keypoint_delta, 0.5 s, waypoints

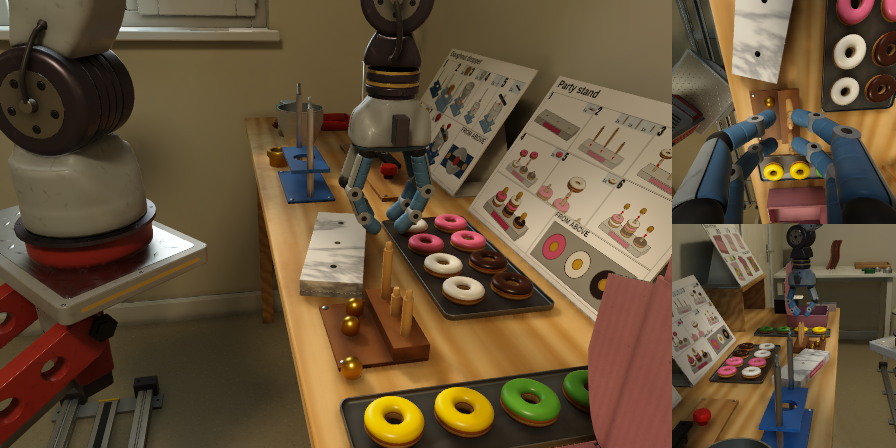R 65 255 595, 0 100 0, 99 0 16, 16, tips 18 -16 146, 18 16 147, -18 16 147, -18 -15 147. Base. Camera 402, 1 41 91, 100 -2 0

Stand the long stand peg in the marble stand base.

R503508492496500510505500492t500500500i500500500m500500499r500500500 B500500500
